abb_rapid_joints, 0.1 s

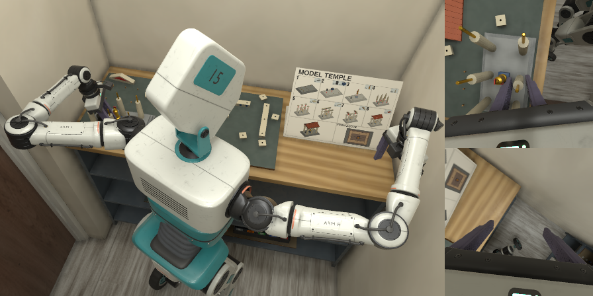R joints 124 70 -99 84 -85 111 -127, 442 -492 1119, 7 -6 -100, -64 -76 0, 128. L joints 78 137 -82 122 108 -80 -66, 166 520 956, 14 -16 -98, -77 -63 -1, 34. Torso joints 360. Base. Camera -369 -391 2030, 51 34 -79, 57 -82 2
T_ROB_R: MoveAbsJ [124.2,70.1,-99.2,83.8,-85.4,110.9,-127.0], vmax, fine, tool0;
T_ROB_R: g_MoveTo 128.0;
T_ROB_L: MoveAbsJ [78.1,136.5,-81.9,122.0,108.3,-79.7,-66.5], vmax, fine, tool0;
T_ROB_L: g_MoveTo 34.1;
Set_torso [359.5];
Set_base [0.0,0.0,0.0];

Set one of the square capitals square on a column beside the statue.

T_ROB_L: MoveAbsJ [77.8,136.7,-79.6,121.8,109.6,-81.3,-66.2], vmax, fine, tool0;
Set_base [-0.1,0.0,0.0];
